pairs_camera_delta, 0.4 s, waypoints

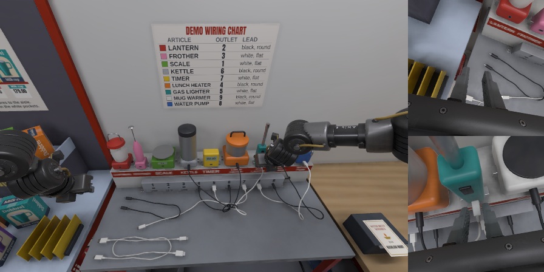R 253 124 757, -2 34 94, 100 -4 4, 23. L -399 183 583, -9 42 90, 98 -11 15, 23. Base. Head -3 36. Camera 694, 0 -81 -59

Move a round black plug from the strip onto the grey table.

R: position x=+26 y=+12 z=-83 rotation rx=-0.4 ry=-2.1 rz=-1.4 | L: position x=+46 y=+29 z=+65 rotation rx=-1.2 ry=-25.9 rz=-19.2 | base forward=+0 left=+0 turn_left=+0.0
